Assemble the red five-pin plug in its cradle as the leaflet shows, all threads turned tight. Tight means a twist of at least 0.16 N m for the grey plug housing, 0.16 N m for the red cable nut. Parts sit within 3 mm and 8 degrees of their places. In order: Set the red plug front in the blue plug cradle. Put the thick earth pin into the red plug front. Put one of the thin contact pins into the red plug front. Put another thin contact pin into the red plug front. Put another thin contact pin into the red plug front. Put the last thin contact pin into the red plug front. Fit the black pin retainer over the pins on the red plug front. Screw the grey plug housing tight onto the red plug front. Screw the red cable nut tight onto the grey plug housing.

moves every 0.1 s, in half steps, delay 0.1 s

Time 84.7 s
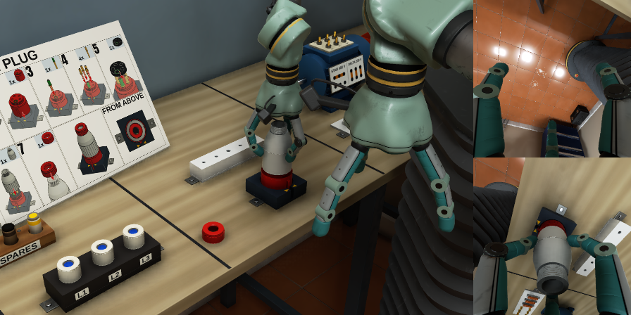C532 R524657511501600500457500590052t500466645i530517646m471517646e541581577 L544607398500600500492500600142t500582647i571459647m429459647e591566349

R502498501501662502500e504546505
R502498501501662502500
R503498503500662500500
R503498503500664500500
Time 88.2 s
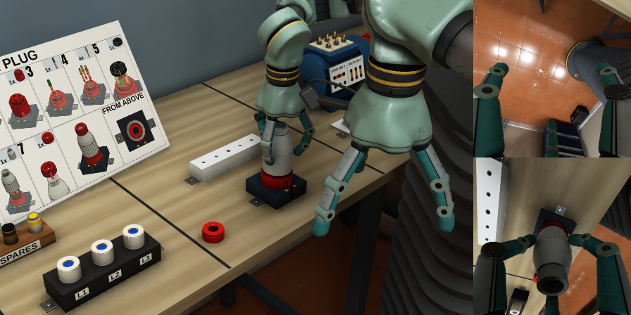C532 R524658511500600500564500423059t500463646i533519646m468518646e544603578 L544607398500600500492500600142t500582647i571459647m429459647e591566349

R502496501500338500500
R502498501500338500500
R501498502498338501500
R501498502498338501500
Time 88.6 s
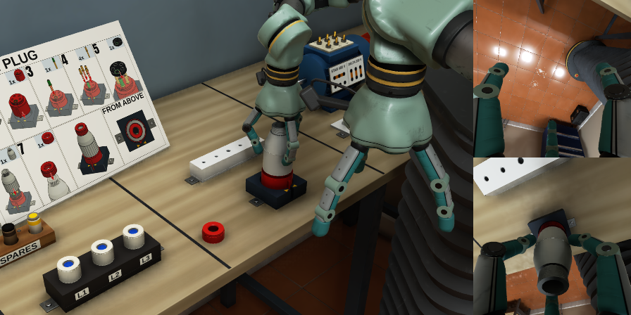C532 R524658511500600500600500508059t500463646i533519646m467518646e543594578 L544607398500600500492500600142t500582647i571459647m429459647e591566349

R501496504500338500500m501501500
R503496503500338500500
R502496501500336500500
R502498501500336500500
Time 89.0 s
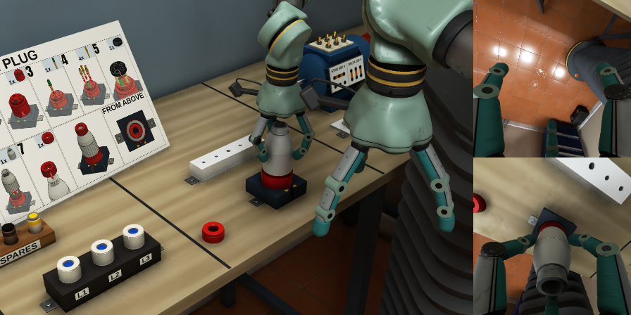C532 R524658511500600500560500580060t500463646i533519646m467519646e542587578 L544607398500600500492500600142t500582647i571459647m429459647e591566349

R502498501500336500500m501499500
R502498501500338500500m500499500
R501496502500338500500
R501496502499338498500
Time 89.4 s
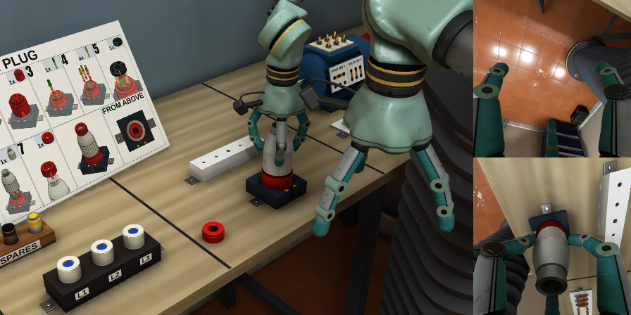C532 R524658511500600500478500598059t500462646i533519646m468519646e541580577 L544607398500600500492500600142t500582647i571459647m429459647e591566349

R501496502499336498500
R502498501500336500500
R502498501500336500500
R503498503500338500500t500501500
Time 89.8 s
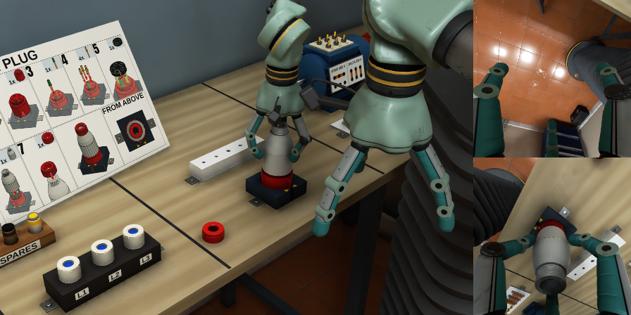C532 R524658511500600500412500547060t500462646i533519646m467519646e541575575 L544607398500600500492500600142t500582647i571459647m429459647e591566349

R503498503500338500500
R502496501500352500500
R502498501500372500500
R501498502500406500500t500498501i497498501m504498501
